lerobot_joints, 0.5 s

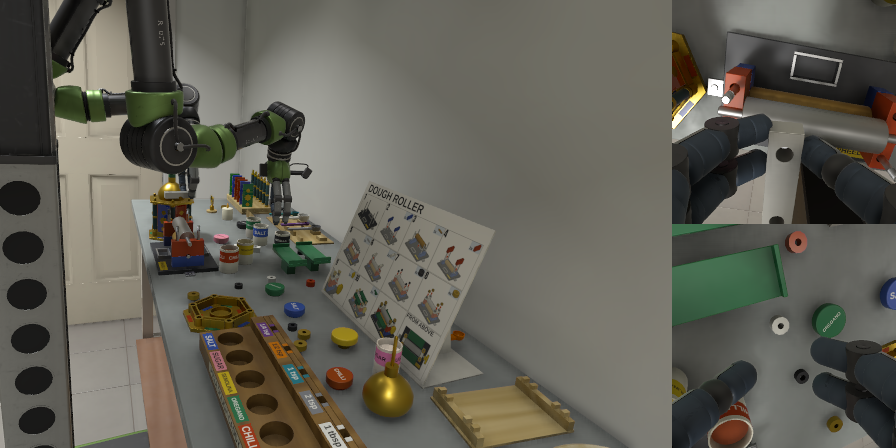R joints -27 -2 106 16 -91 129, 403 -58 152, -6 -33 -94, -16 -93 34, 31, tips 0 -25 145, 12 24 146, -12 24 146. L joints -2 -36 133 40 -93 98, 234 148 175, 0 0 -100, 3 -100 0, 15, tips 0 17 145, 12 -15 147, -12 -15 146. Torso joints 837. Base. Camera -38 -1094 456, 49 83 -26, 87 -48 10
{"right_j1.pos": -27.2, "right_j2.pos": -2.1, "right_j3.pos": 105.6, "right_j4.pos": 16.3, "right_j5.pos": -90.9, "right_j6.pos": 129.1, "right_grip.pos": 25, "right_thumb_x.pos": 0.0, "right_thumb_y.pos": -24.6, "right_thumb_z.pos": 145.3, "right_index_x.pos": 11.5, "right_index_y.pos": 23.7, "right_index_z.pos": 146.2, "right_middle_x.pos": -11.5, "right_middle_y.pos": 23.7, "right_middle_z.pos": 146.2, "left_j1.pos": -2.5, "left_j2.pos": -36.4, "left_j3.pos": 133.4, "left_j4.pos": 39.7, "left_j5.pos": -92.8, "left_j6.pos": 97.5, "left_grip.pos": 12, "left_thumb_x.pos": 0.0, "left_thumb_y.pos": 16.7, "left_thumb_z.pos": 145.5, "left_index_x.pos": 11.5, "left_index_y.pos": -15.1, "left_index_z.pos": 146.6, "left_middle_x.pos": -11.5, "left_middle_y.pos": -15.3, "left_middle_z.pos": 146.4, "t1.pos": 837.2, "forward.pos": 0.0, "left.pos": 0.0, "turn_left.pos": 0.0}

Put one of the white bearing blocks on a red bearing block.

{"right_j1.pos": -26.6, "right_j2.pos": -2.4, "right_j3.pos": 106.0, "right_j4.pos": 16.5, "right_j5.pos": -91.2, "right_j6.pos": 128.6, "right_grip.pos": 25, "right_thumb_x.pos": 0.0, "right_thumb_y.pos": -24.9, "right_thumb_z.pos": 145.4, "right_index_x.pos": 11.5, "right_index_y.pos": 24.0, "right_index_z.pos": 146.2, "right_middle_x.pos": -11.5, "right_middle_y.pos": 24.0, "right_middle_z.pos": 146.2, "left_j1.pos": -4.2, "left_j2.pos": -36.5, "left_j3.pos": 133.7, "left_j4.pos": 39.3, "left_j5.pos": -91.9, "left_j6.pos": 98.8, "left_grip.pos": 0, "left_thumb_x.pos": 0.0, "left_thumb_y.pos": 8.6, "left_thumb_z.pos": 143.0, "left_index_x.pos": 11.5, "left_index_y.pos": -9.3, "left_index_z.pos": 144.6, "left_middle_x.pos": -11.5, "left_middle_y.pos": -8.5, "left_middle_z.pos": 144.0, "t1.pos": 837.2, "forward.pos": 10.3, "left.pos": 54.4, "turn_left.pos": -3.7}
